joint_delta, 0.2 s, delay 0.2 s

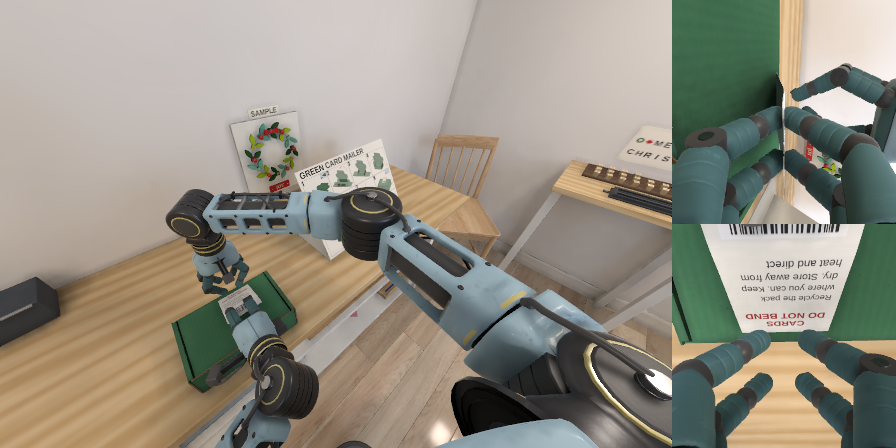R joints 89 2 -92 62 86 -83 -42, 546 39 912, 10 3 -99, -21 98 1, 18, tips 19 -17 131, 19 18 131, -19 16 131, -19 -17 131. L joints 10 6 -63 117 -56 -91 -117, 447 24 916, 92 22 -33, 32 8 94, 0, tips 19 5 130, 19 -5 130, -19 -5 130, -19 5 130. Torso joints 661. Base. Camera 129 -39 1372, 68 -36 -64, -47 -88 0

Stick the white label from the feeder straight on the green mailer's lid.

R492500496500495507500499t500499499i500500500m500501499r500500501 L491476532511564474458500t500482490i500527482m500527481r500474483 B500500500
